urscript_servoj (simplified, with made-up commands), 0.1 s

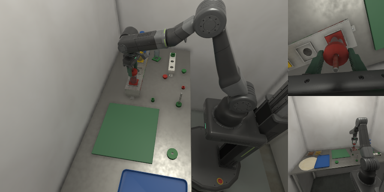R joints 6 42 66 0 72 -168, 628 -127 169, 1 -1 -100, 30 95 0, 52. Torso joints 466. Base. Camera 433 556 824, 12 -61 -78, -99 -17 -2
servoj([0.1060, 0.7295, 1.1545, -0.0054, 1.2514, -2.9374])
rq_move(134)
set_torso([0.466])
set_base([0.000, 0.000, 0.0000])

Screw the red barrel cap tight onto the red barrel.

servoj([0.1083, 0.7381, 1.1528, 0.0001, 1.2523, -2.8976])
rq_move(157)
set_base([0.000, 0.000, -0.0001])
